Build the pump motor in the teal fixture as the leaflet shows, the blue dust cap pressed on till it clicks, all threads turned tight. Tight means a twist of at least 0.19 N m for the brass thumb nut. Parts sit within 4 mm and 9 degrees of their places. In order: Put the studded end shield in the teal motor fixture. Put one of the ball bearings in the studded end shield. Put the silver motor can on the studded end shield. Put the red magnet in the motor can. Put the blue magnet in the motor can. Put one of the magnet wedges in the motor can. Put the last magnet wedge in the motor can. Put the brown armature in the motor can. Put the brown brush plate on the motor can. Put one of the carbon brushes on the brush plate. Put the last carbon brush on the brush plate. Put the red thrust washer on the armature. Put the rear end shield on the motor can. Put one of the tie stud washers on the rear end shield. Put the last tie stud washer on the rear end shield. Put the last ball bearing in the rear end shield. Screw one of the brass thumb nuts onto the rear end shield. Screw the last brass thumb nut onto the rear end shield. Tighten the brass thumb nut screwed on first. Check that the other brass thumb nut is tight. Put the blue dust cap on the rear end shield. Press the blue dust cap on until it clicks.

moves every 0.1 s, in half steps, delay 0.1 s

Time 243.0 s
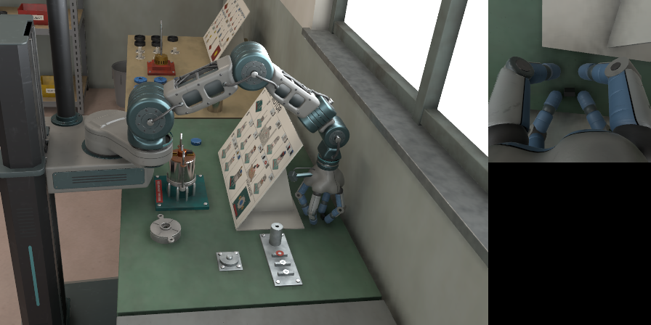C530 R570727574500600500547500588043t500469657i530500657m500531658r470500658e512619566

Rm500494500r506500500
Rm500492499r508500499
Rm500492498r508500498
Rm500492498r508500498
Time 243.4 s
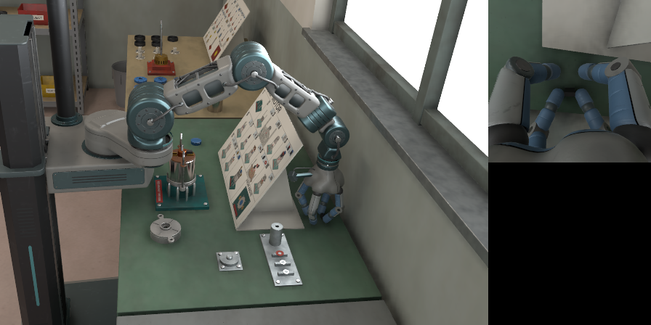C530 R570727573500600500547500588037t500469657i530500657m500525658r476500658e512619566

Rm500491497r509500497
hold
hold
R499496492500496500500
R498492480500492500500
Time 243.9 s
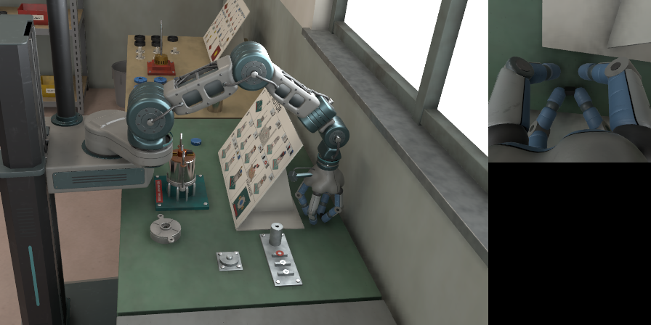C530 R570727573500600500547500588035t500469657i530500657m500523658r478500658e512619566

R493492461500488500500
R491496444500482500500
R492500437500478500500
R492500437500478500500
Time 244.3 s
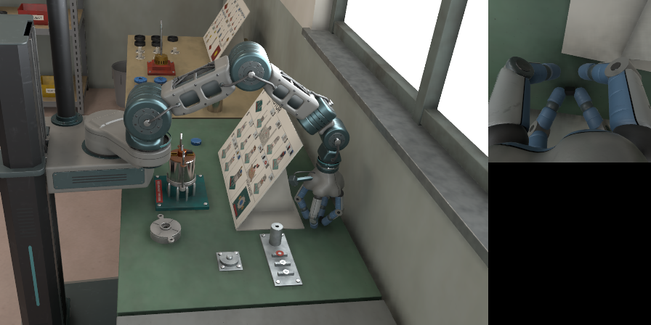C530 R568726566500600500539500592035t500469657i530500657m500523658r478500658e511618561

R492500437500478500500
R492498437498478499500e485508462
R492500440498480499500e485506465
R492502450500482500500
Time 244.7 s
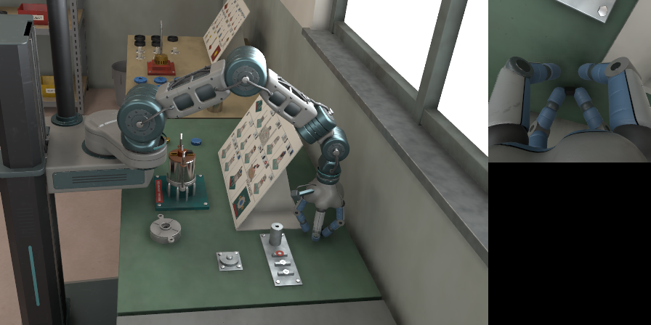C530 R567726552500600500523500597035t500469657i530500657m500523658r478500658e508618553

R497506469500488500500
R499508486
hold
R500502500
